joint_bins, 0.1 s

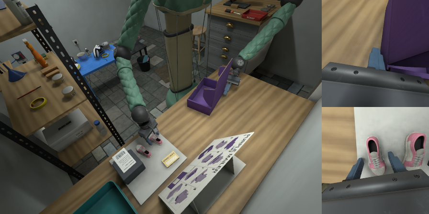R joints 14 42 -8 75 50 -77 -39, 739 -646 31, 17 11 -98, 55 -84 0, 66. L joints 59 30 -109 98 4 -22 63, 659 -79 29, 38 -66 -64, -86 -51 0, 0. Torso joints 931. Base. Camera 1234 -705 860, -63 18 -76, 41 90 -13

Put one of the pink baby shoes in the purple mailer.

128 128 128 128 128 128 128 154 128 128 128 128 128 128 128 0 128 128 128 128
